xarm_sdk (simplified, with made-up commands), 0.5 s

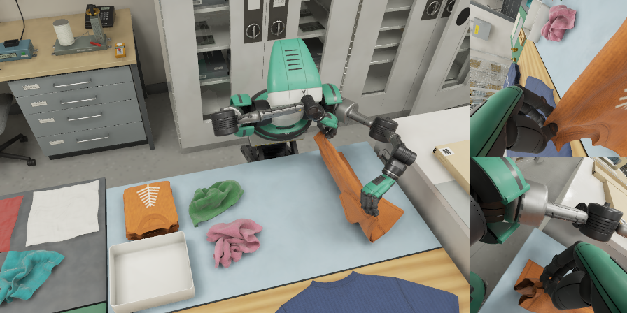R 309 116 978, -11 0 -99, -5 100 0, 0, tips 14 50 120, 22 56 125, 3 57 125, -12 52 122, -28 54 109. L 732 142 975, 43 2 -90, -6 100 -1, 0, tips 19 -47 121, 25 -60 126, 3 -54 124, -12 -51 122, -27 -53 109. Base. Camera 1444 -477 2077, -69 13 -71, 19 98 -1
right.set_servo_cartesian([309.4, 115.9, 978.0, 179.8, -6.1, -177.0])
right.set_gripper_position(0)
right.move_thumb(14.2, 49.8, 120.2)
right.move_index(21.5, 56.1, 125.3)
right.move_middle(3.3, 56.9, 124.6)
right.move_ring(-12.4, 51.6, 121.9)
right.move_little(-27.6, 53.8, 109.3)
left.set_servo_cartesian([731.8, 141.8, 975.1, -179.5, 25.6, -176.3])
left.set_gripper_position(0)
left.move_thumb(18.6, -47.5, 121.3)
left.move_index(25.2, -59.7, 126.1)
left.move_middle(3.3, -53.9, 124.2)
left.move_ring(-12.2, -50.8, 121.7)
left.move_little(-27.4, -53.0, 109.2)
base.move(0.0, 0.0, 0.0)

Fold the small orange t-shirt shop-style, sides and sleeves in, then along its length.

right.set_servo_cartesian([311.6, 98.9, 953.0, 179.8, -6.0, -177.0])
right.move_thumb(19.4, 74.2, 105.7)
right.move_index(19.6, 36.2, 116.0)
right.move_middle(4.4, 47.0, 120.1)
right.move_ring(-12.5, 52.0, 121.9)
right.move_little(-27.5, 53.8, 109.3)
left.set_servo_cartesian([734.5, 123.8, 950.6, -179.9, 25.2, -176.4])
left.move_thumb(19.7, -75.2, 104.4)
left.move_index(19.5, -36.3, 115.7)
left.move_middle(4.4, -45.7, 119.8)
left.move_ring(-12.2, -50.7, 121.7)
left.move_little(-27.3, -52.9, 109.2)
